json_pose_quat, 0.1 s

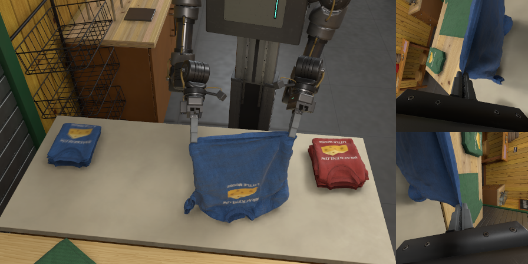R 623 -71 359, 75 21 -63, 59 23 78, 3. L 516 211 361, 72 -5 -69, -68 -25 -69, 3. Base. Camera 1436 195 1205, -69 -21 -69, -29 96 0
{"right": {"position": [0.623, -0.071, 0.359], "rotation": [0.272, 0.524, 0.734, 0.335], "gripper": 0.003}, "left": {"position": [0.516, 0.211, 0.361], "rotation": [0.222, -0.721, 0.572, -0.322], "gripper": 0.003}, "base": [0.000, 0.000, 0.000]}

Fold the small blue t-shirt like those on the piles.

{"right": {"position": [0.605, -0.077, 0.339], "rotation": [0.267, 0.526, 0.738, 0.329], "gripper": 0.000}, "left": {"position": [0.500, 0.206, 0.342], "rotation": [0.199, -0.728, 0.576, -0.313], "gripper": 0.001}}
